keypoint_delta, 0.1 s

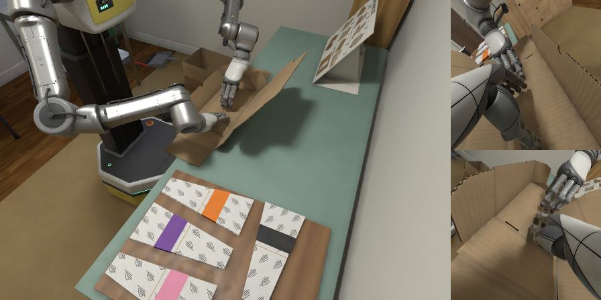R -69 743 687, 4 100 3, 48 -4 88, 41, tips 31 105 100, 29 157 103, 5 167 109, -19 156 105. L 22 694 878, 0 100 0, 40 0 92, 98, tips 9 6 133, 25 -108 135, 7 -109 135, -11 -109 131. Base. Camera 1525, 0 76 65, 100 0 0

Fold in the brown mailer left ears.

R502514506494496494479506468t498493508i500500500m501472523r501499501 L501520501501500504498499495t500500500i500499500m500500500 B500500500
